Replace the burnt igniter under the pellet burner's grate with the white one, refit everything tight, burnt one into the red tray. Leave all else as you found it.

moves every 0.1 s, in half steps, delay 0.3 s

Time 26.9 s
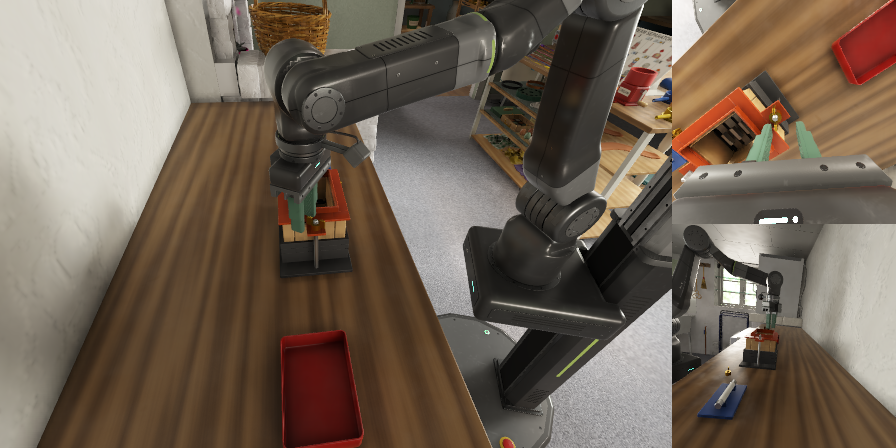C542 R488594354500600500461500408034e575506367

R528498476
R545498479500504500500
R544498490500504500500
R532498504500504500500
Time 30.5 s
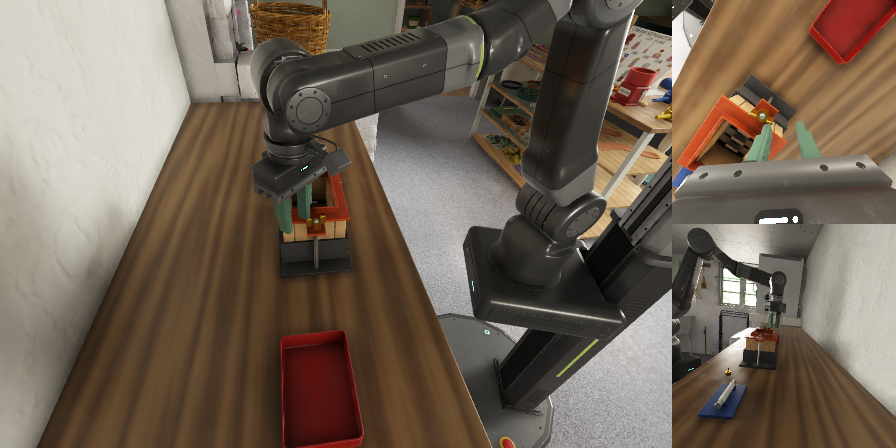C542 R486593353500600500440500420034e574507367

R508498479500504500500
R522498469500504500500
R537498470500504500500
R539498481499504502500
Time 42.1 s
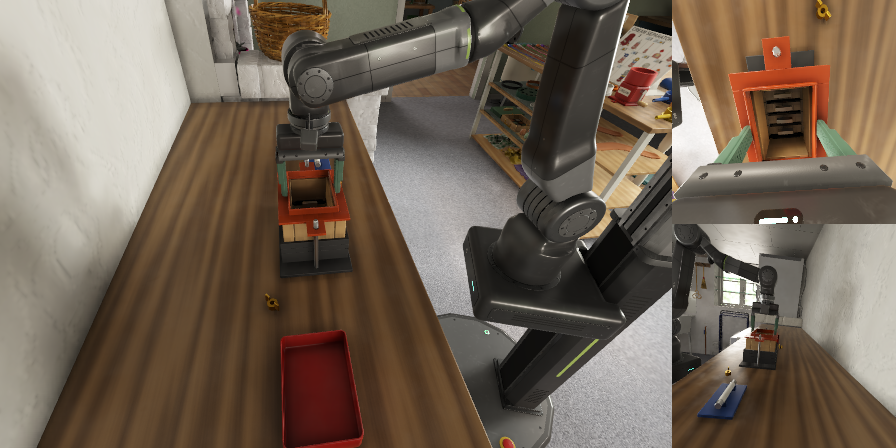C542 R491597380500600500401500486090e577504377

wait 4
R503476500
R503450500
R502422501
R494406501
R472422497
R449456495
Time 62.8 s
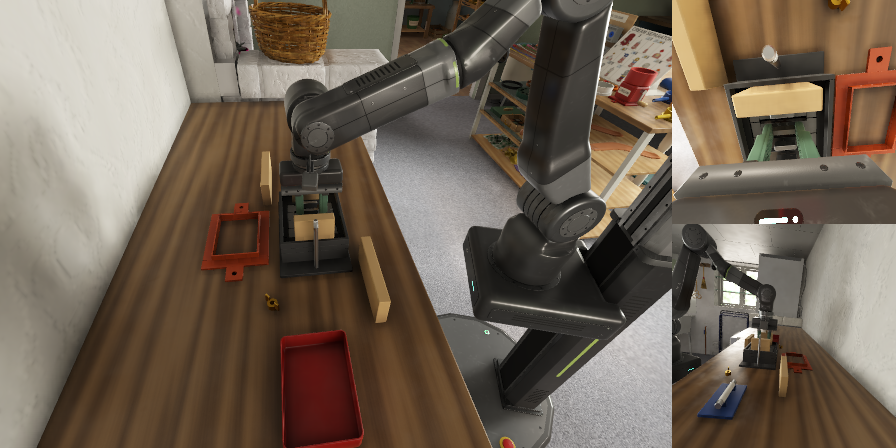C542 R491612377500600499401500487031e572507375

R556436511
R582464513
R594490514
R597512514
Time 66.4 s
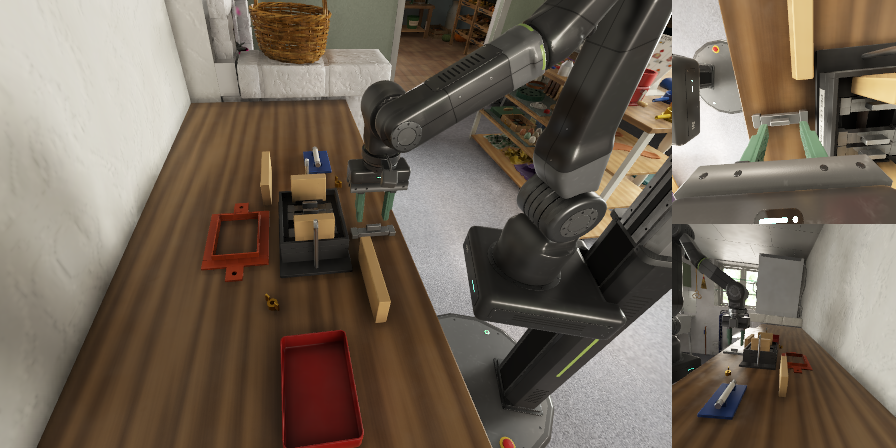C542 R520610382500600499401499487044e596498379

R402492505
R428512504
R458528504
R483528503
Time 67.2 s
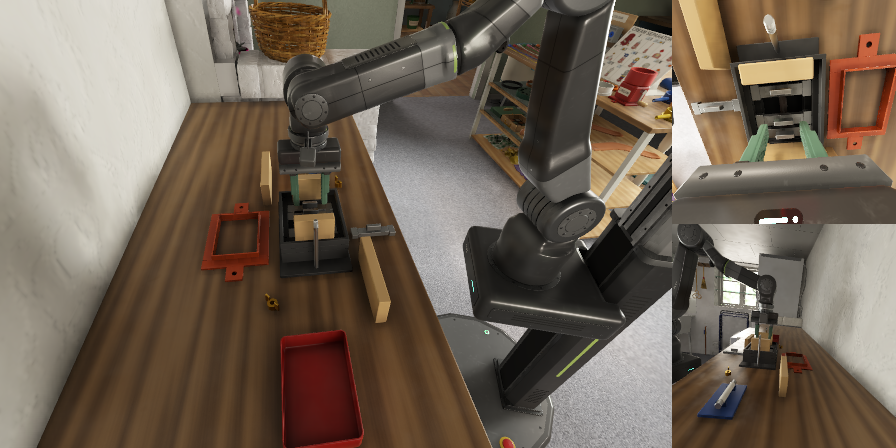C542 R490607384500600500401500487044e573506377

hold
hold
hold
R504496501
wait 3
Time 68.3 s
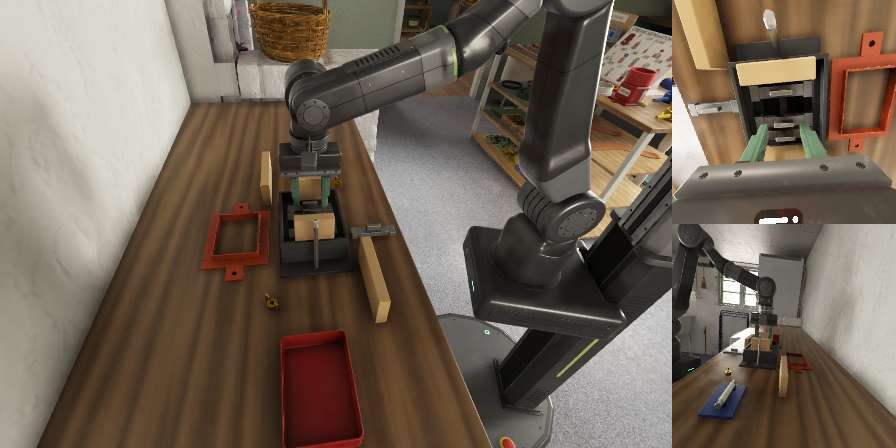C542 R491609383500600500401500487044e572506377

hold
R503502500
R503498500500498500460
R503498500500498500460
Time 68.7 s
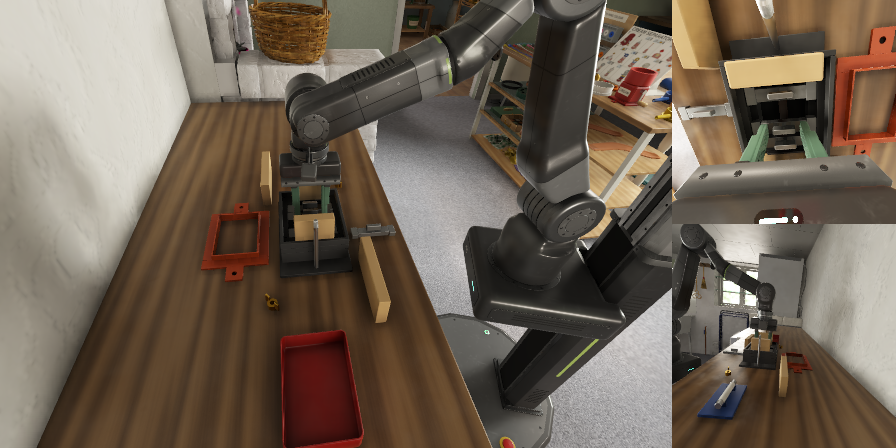C542 R491613383500600500401500487044e570507377

R502498501500500500460
hold
R502498501499500502490
R503498500499500502490
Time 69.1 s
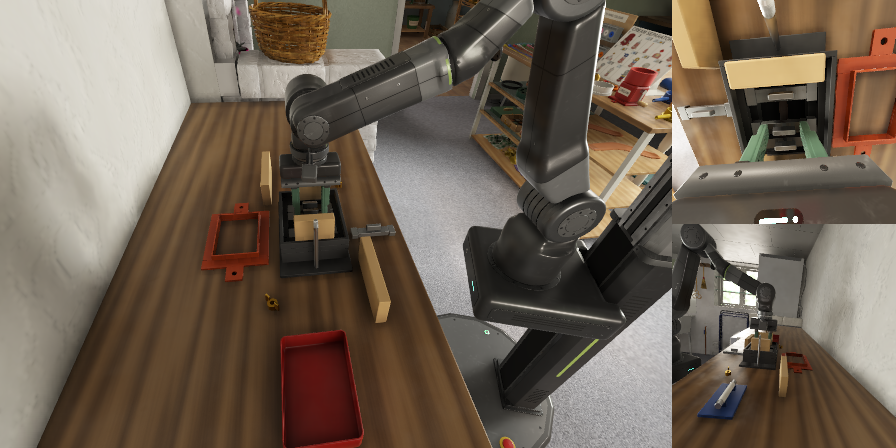C542 R491613383500600500401500486031e570507377

R503500500500500500490
hold
hold
hold
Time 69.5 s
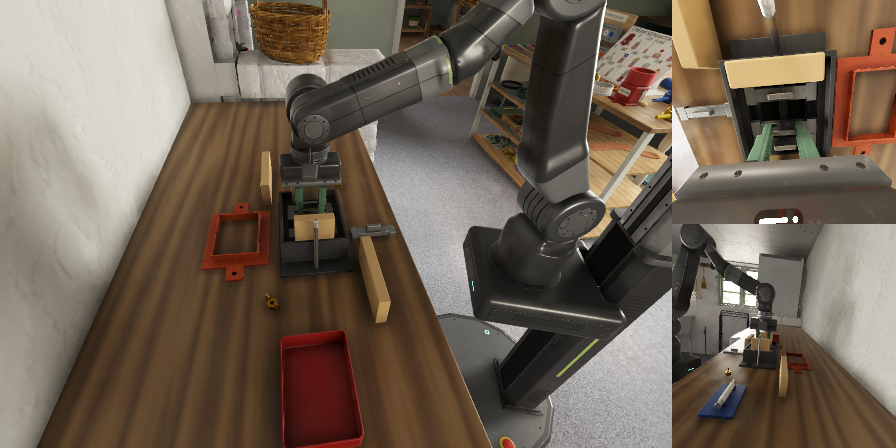C542 R491613383500600500401500486031e570507377

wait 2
R502476501
R504452501
R514428501
R528416503
R556434504
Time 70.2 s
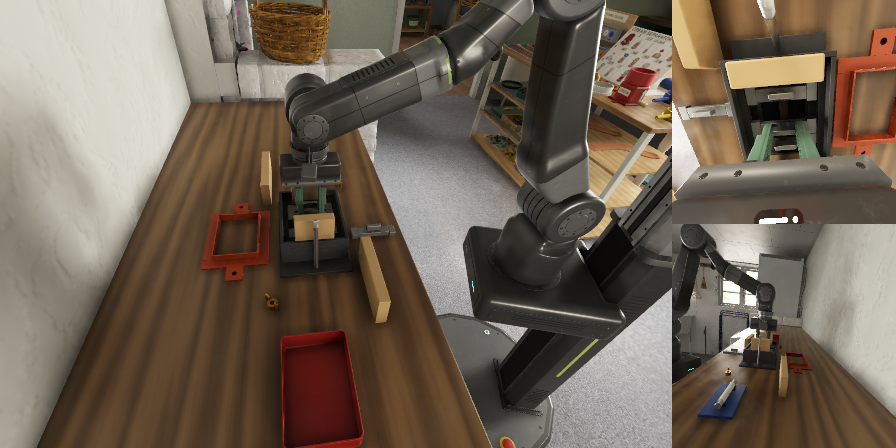C542 R490610383500600500401500486031e573506377

R581466508
R596492511
R598514515
R586538521
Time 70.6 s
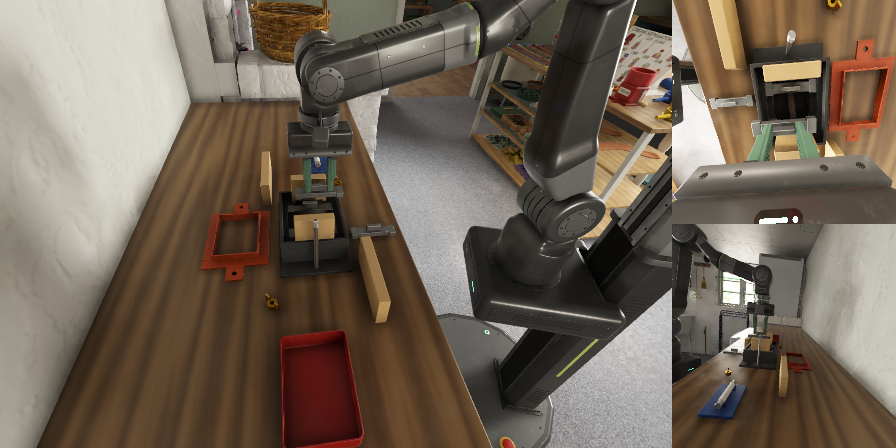C542 R500596384500600500401500486031e588500379

R568558525
R542576521
R520584510
R508570503
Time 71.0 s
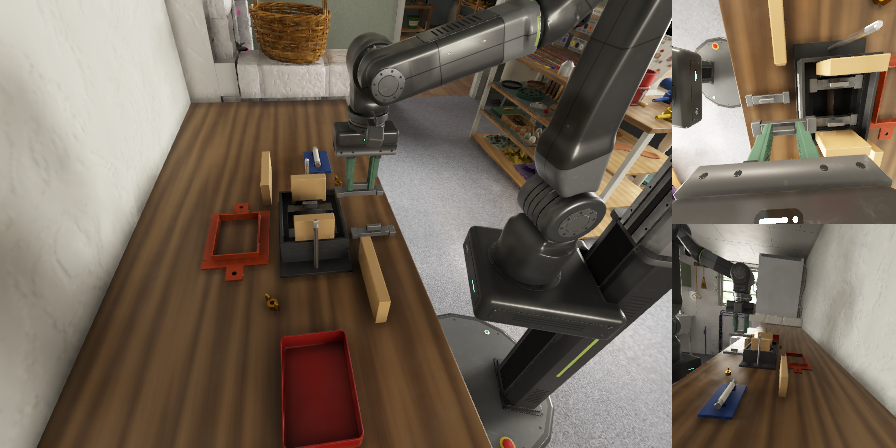C542 R519601388499600500401499486031e600497381

R502550501
R502530501
R503518500
R500508500
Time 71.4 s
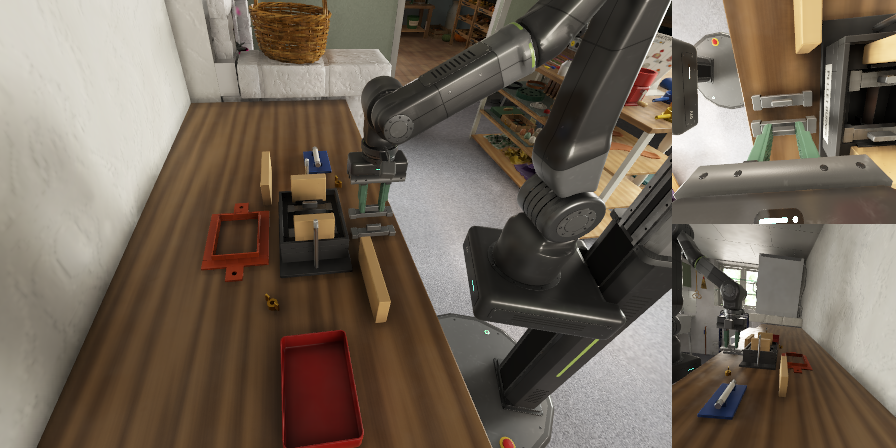C542 R523618390500600500401500486031e592499381

hold
hold
R502500501500500500513
hold
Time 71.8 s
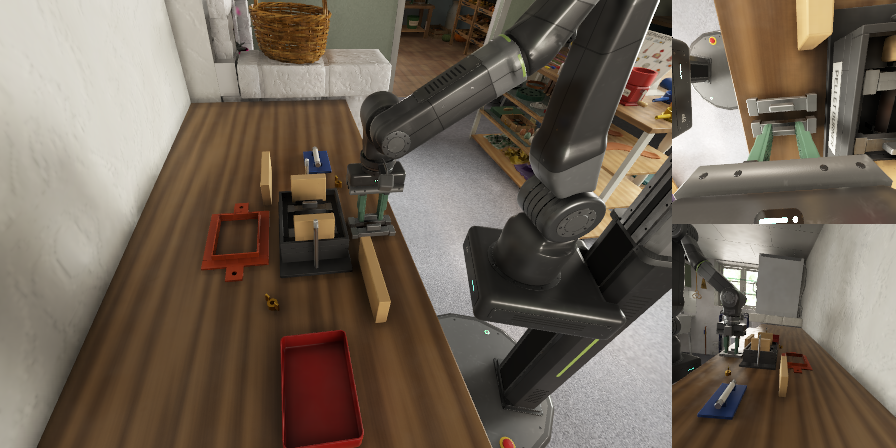C542 R523622390500600500401500486031e590499380

hold
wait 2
R501500498
hold
hold
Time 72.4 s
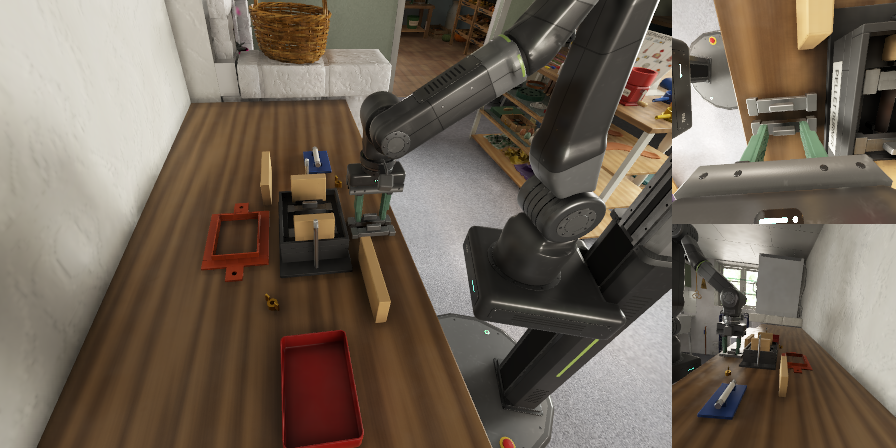C542 R523622391500600500401500486044e590499381

hold
hold
hold
R500500500
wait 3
R500480500
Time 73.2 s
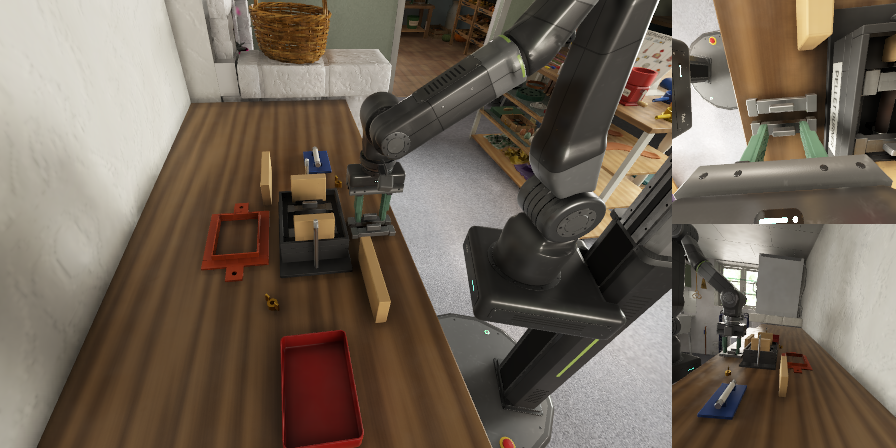C542 R523622390500600500401500486044e589500380

R497456498
R485436489
R470428480
R451438469
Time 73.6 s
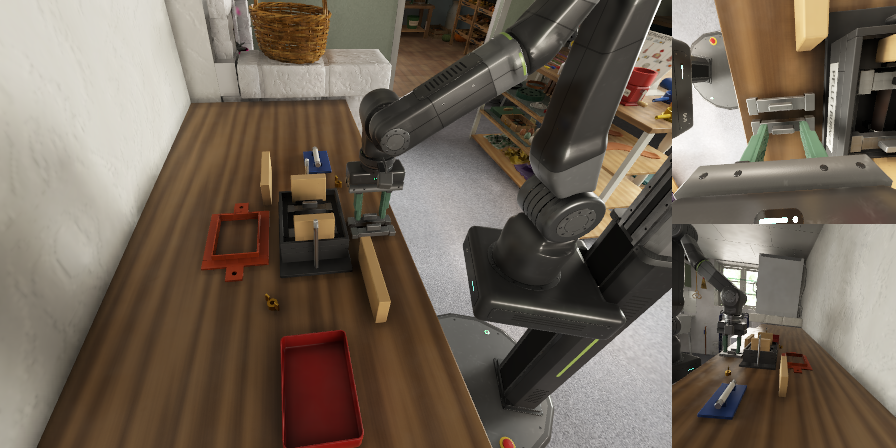C542 R522617390500600500401500486044e593499381

R435456460
R424472454
R421482452
R426492453
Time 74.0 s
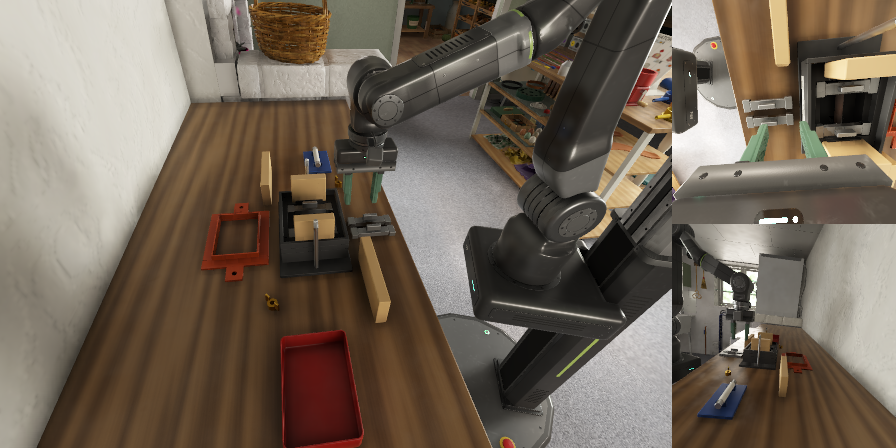C542 R512604383500600500401500486044e592499379

R434502459
R454516471
R476526485
R494524495
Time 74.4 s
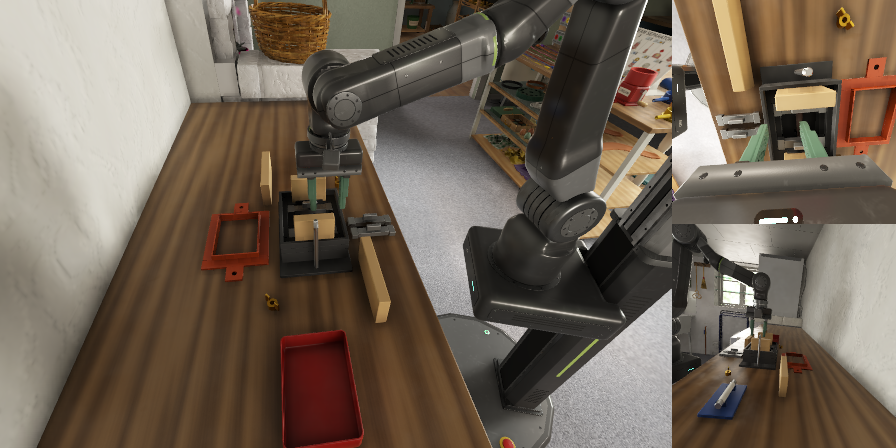C542 R496602373500600500401500486044e579503374

R500516500
hold
hold
hold
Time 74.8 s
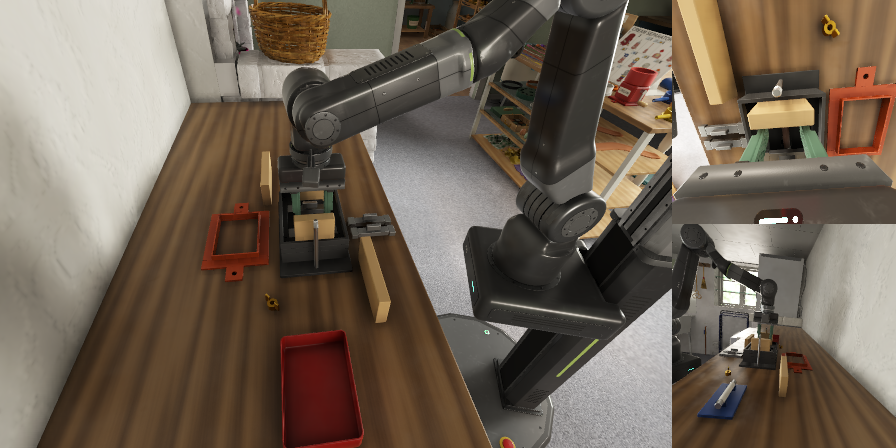C542 R492607371500600500401500486044e574506373

hold
hold
R504498501
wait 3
R502512501500502500500
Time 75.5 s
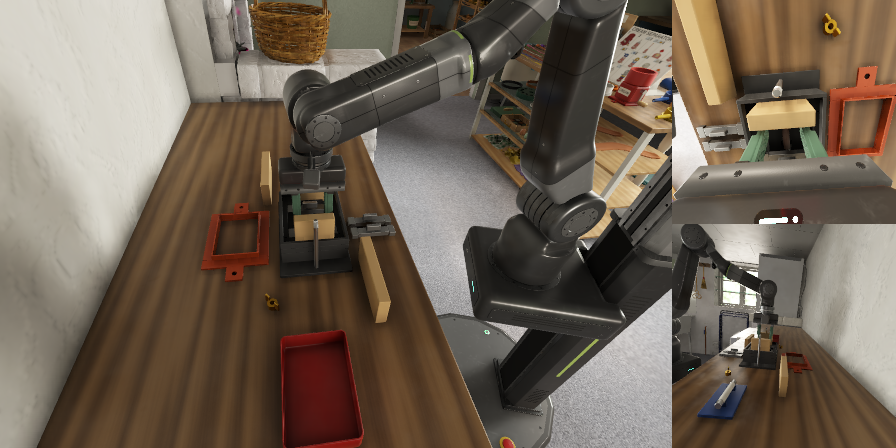C542 R492608371500600500401500486044e574505373

R502524501
R502526501
R504520501
hold
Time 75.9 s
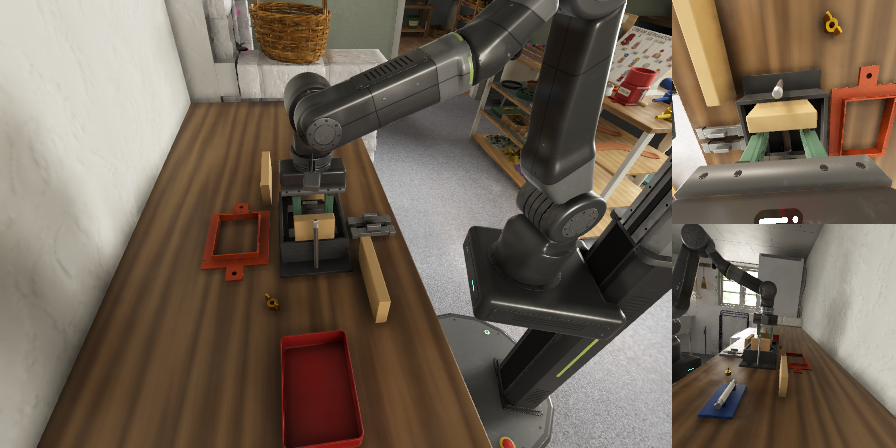C542 R492610371500600500401500487044e573506373

hold
R502498501500500500460
R502500501500500500460
R502500501500500500460
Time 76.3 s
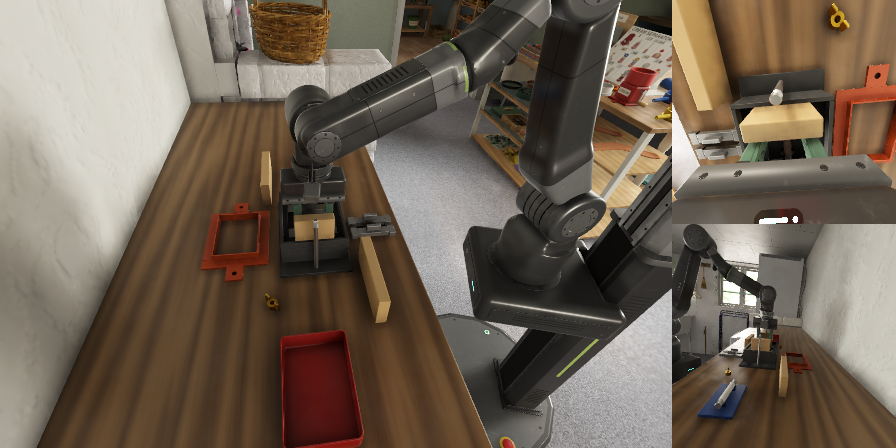C542 R492613371500600500401500487044e572507373

R503498500
R503498500500500500469
hold
hold
hold
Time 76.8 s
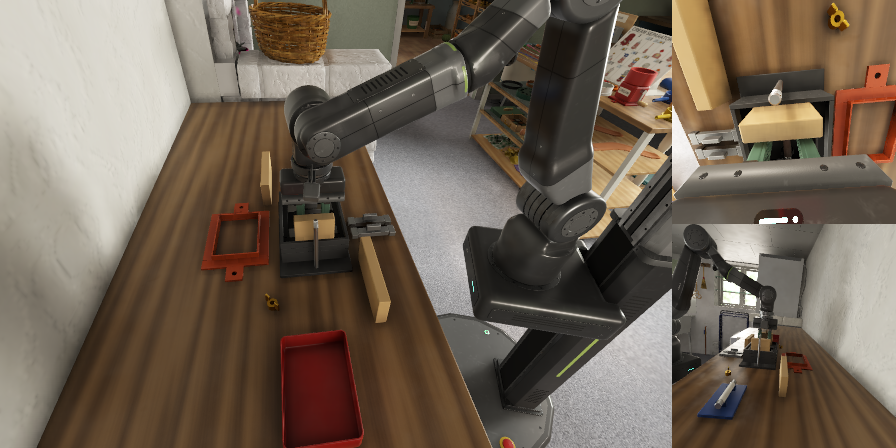C542 R492613371500600500401500487031e572507372

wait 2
R502476501
R504450501
R513426502
R528418506
R555436510
R582466513
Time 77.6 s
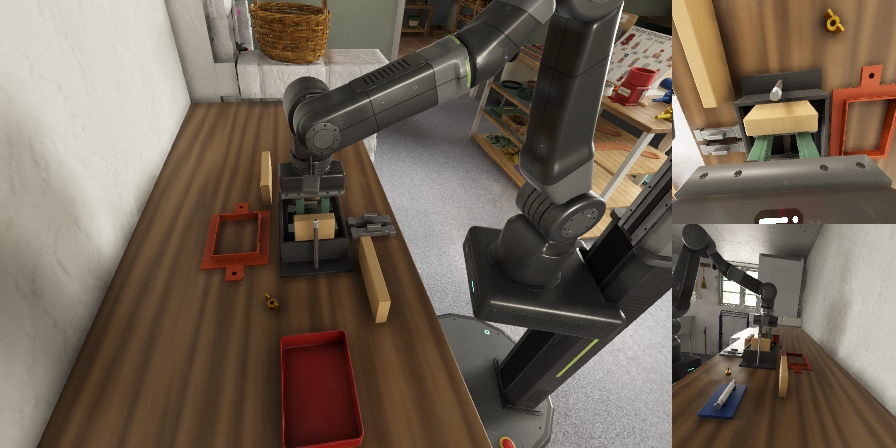C542 R493606371500600500401500487031e577504373

R597492514
R599512511
R588538502
R571560495
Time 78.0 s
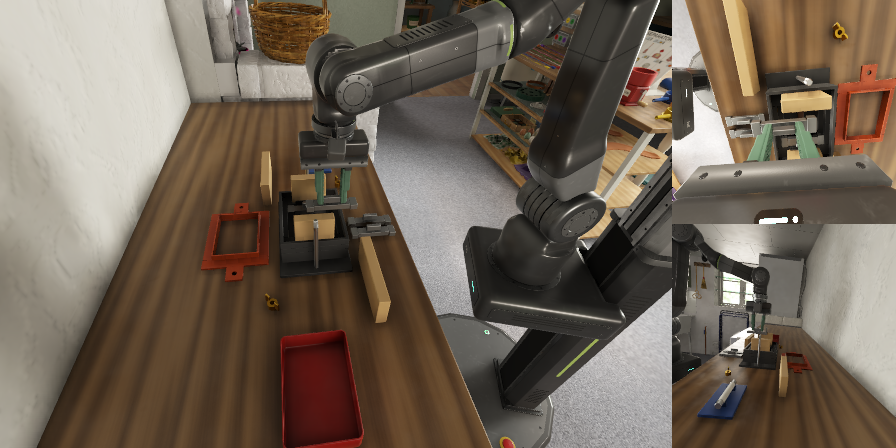C542 R506595373500600500401500487031e594499377

R545578493
R524584495
R508570499
R502548501
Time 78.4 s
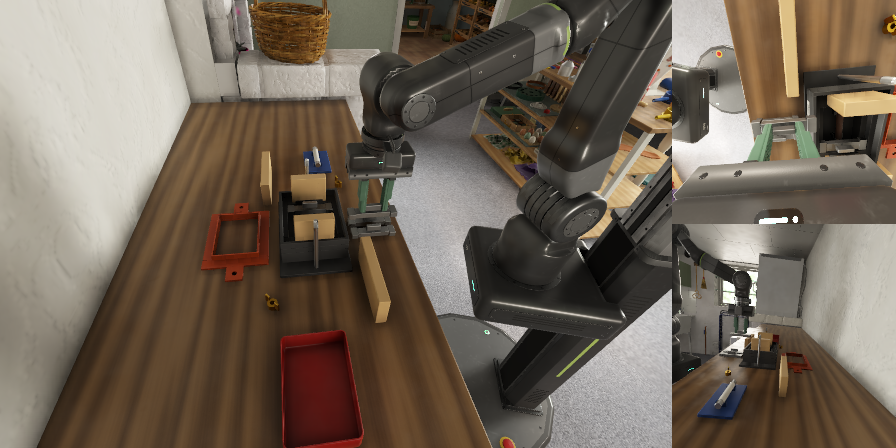C542 R524606374500600500401500487031e601497378

R502530501
R502518501
R502508501
hold
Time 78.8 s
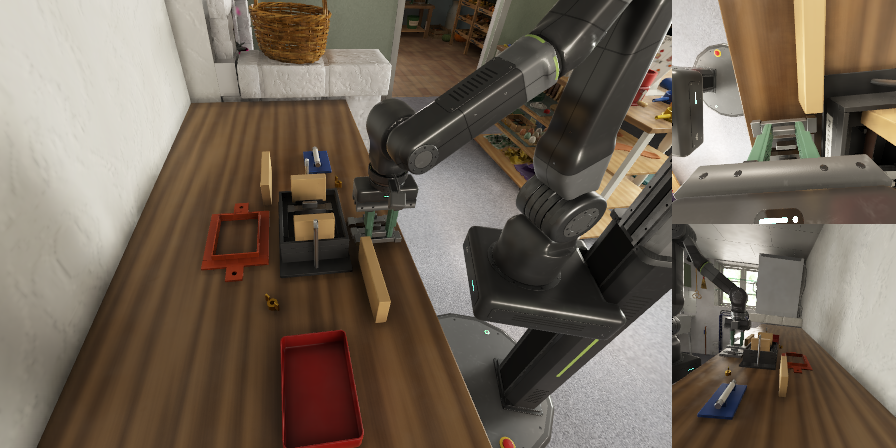C542 R525620373500600500401500487031e593499376

hold
R500500500499500502513
hold
hold
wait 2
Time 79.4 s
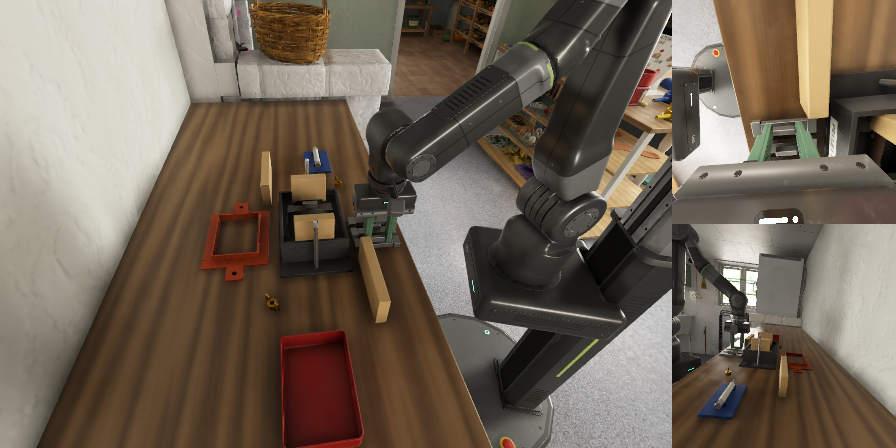C542 R526622373500600500401500487031e592499376

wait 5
R500500500
hold
hold
hold
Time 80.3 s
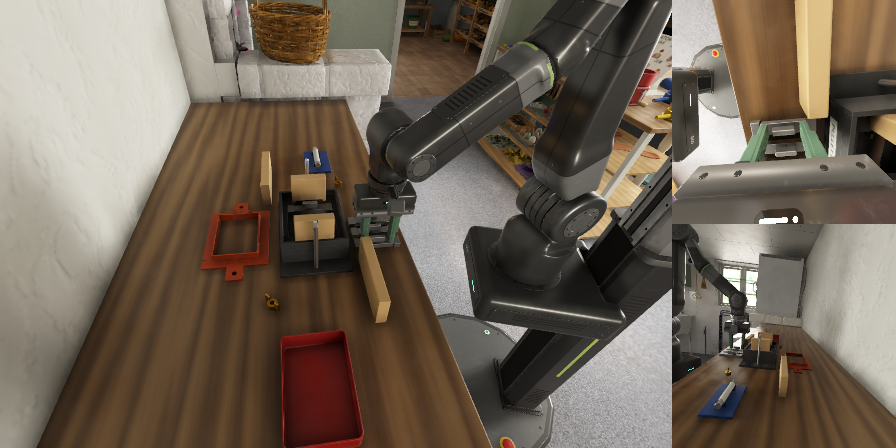C542 R525622373500600500401500487044e592499376

R499478502
R495454504
R483436510
R464430518
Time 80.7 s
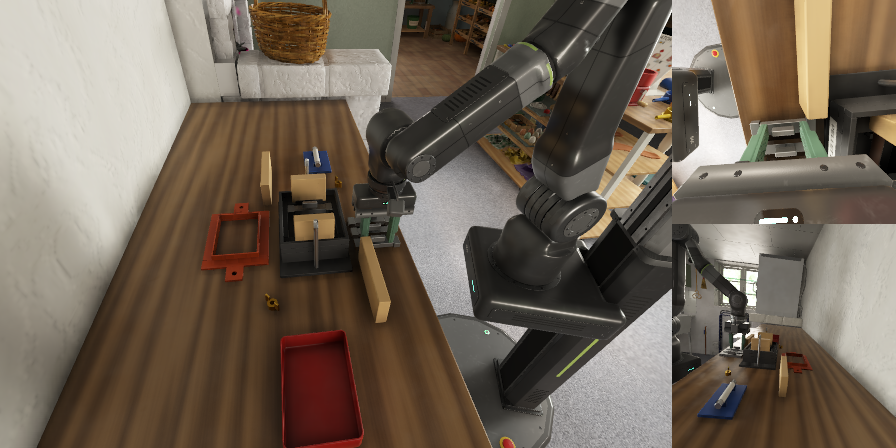C542 R525620373500600500401500487044e593499376

R441440529
R424458539501500498500
R415474542
R413482540
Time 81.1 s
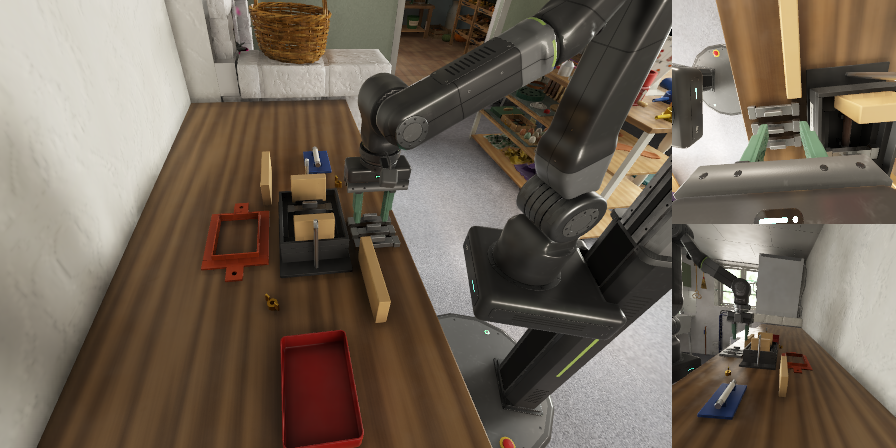C542 R517606377499600499401499487044e596498378

R418490541
R424500539
R448516527
R472526514
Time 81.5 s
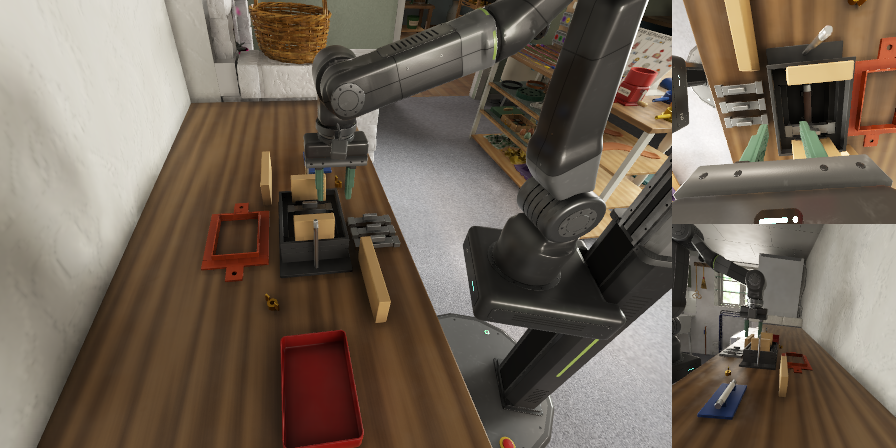C542 R498602386501600500401501487044e581502379

R491522506
R499516502
R503508500
hold
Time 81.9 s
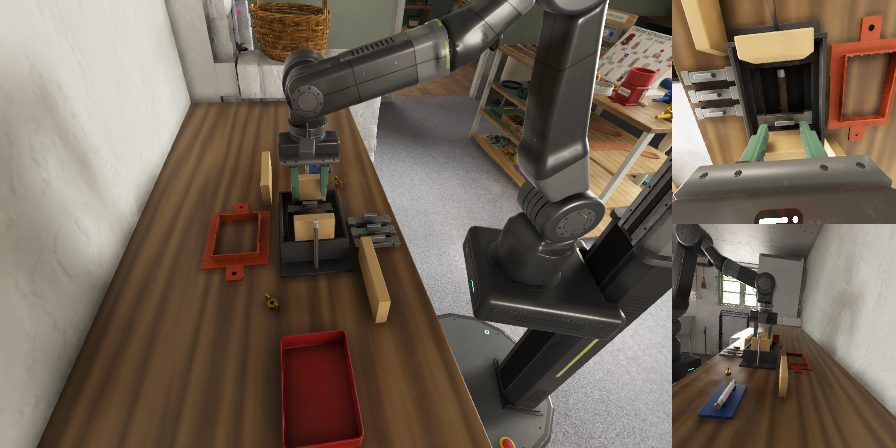C542 R490607390501600500401501487044e572506380

hold
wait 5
R503510500
R503522500500498500500
R503526500
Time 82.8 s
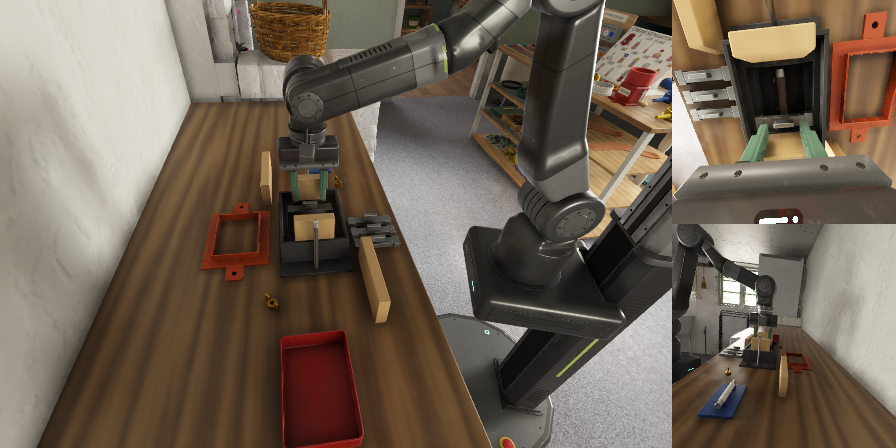C542 R490608390500600500401500487044e571506380

R503520500
R503510500
hold
R502498501
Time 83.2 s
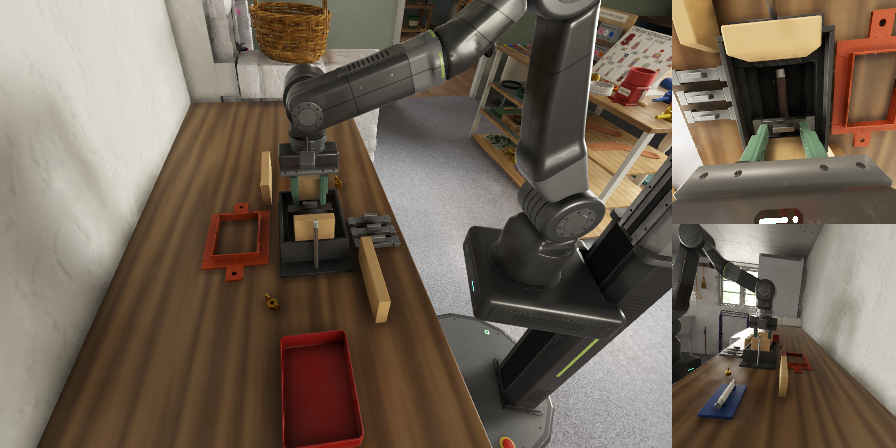C542 R490612390501600500401501486044e569508379

R502498501500500503460
R502498501500500503460
R503498500500500500460
hold
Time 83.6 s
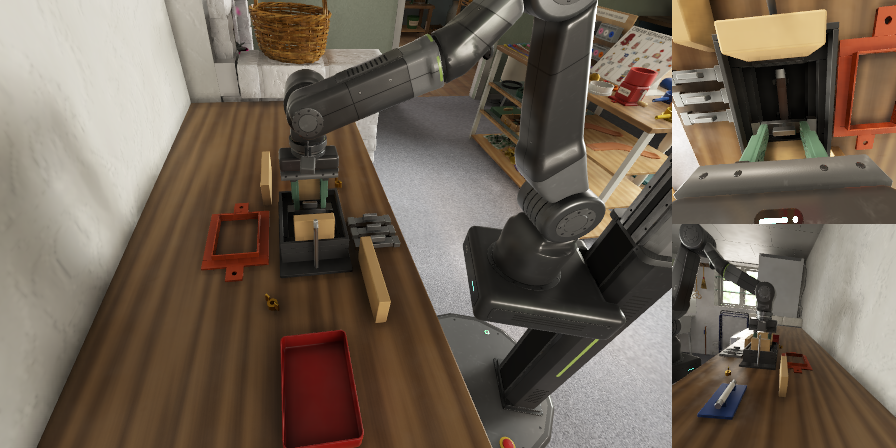C542 R490613390500600500401500486044e569507379

R503498500500500500490
R503498500500500500490
R503498500500500500490
hold
hold
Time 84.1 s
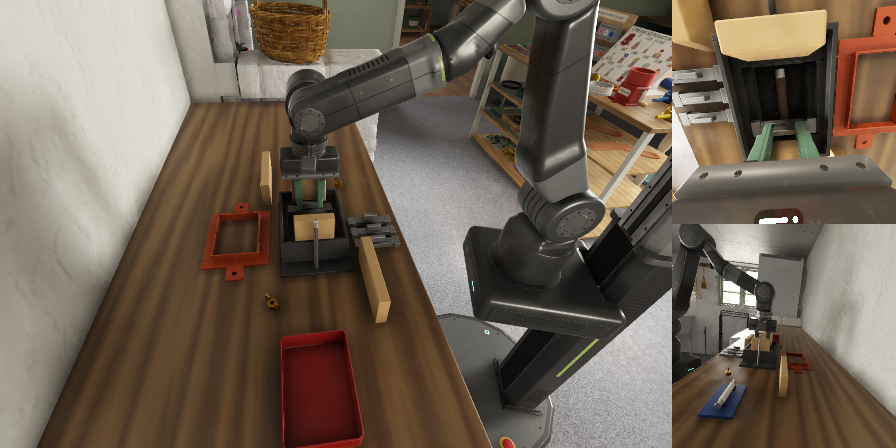C542 R490613390499600500401499486031e570507379

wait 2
R502476501
R504450501
R514426501
R527416500
R556436499
R583468499
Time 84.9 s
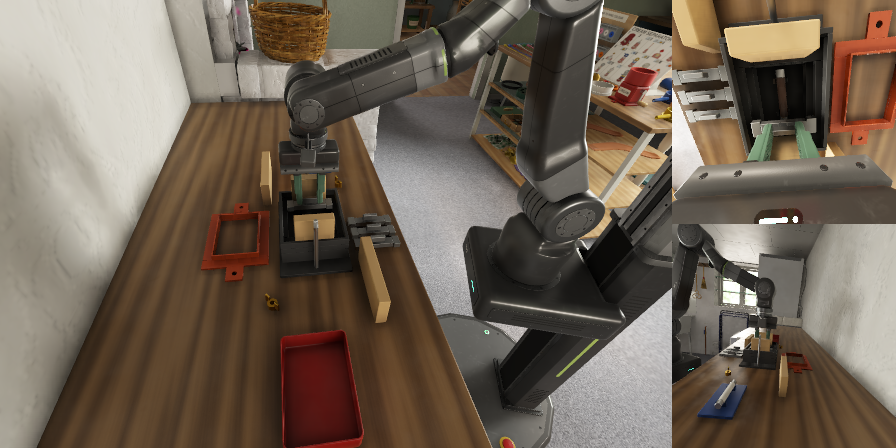C542 R490606390500600500401500486031e575505380

R598496505
R598516515
R584536532
R564554545
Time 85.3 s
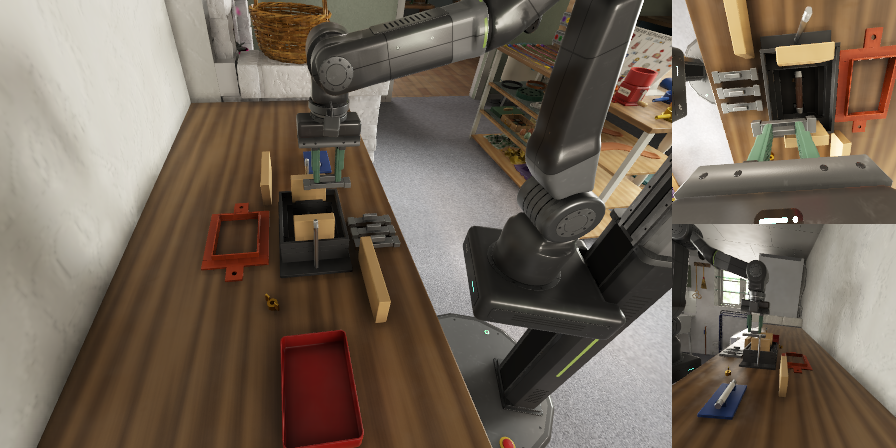C542 R504595390499600500401499486031e592499381

R539574538
R521582523
R508570509
R503552502
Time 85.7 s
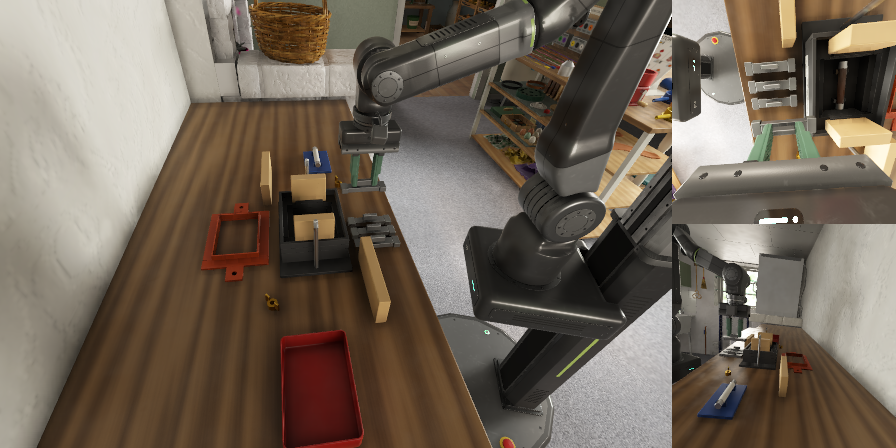C542 R521605397499600500401499486031e597498383

R502534501
R500518500
R501508498
hold
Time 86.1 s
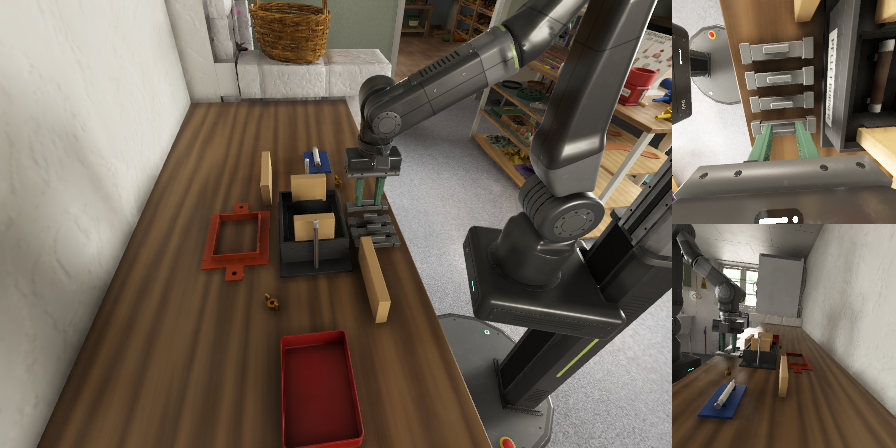C542 R522620399500600500401500486031e589500383

hold
R503500500500500500513
hold
hold
hold
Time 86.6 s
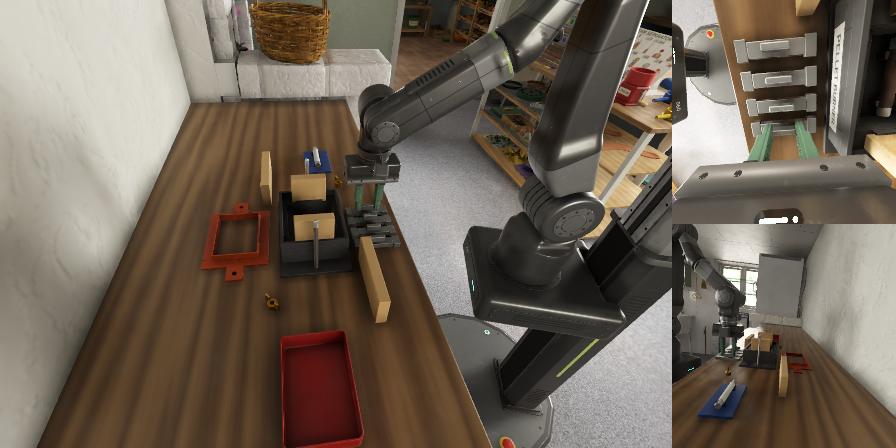C542 R522622399500600500401500486031e588500383

hold
hold
hold
hold
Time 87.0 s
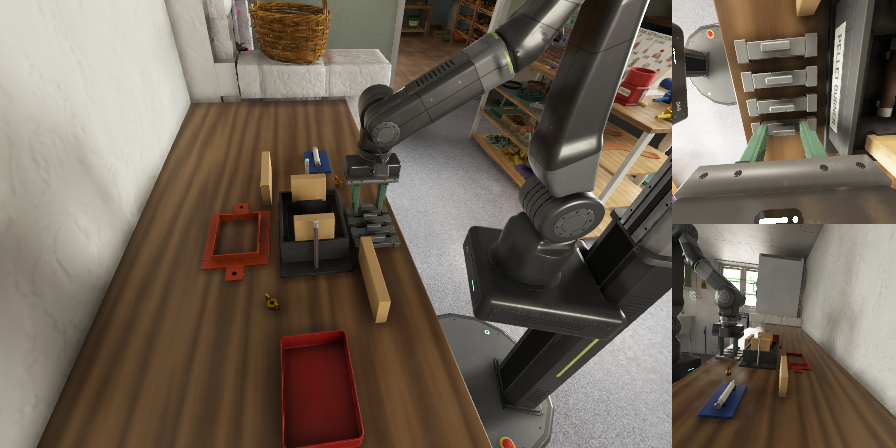C542 R522622399500600500401500486044e588500383

R500474500
R498448499500500500484
R492424494
R479414487
R455432474
R431462459
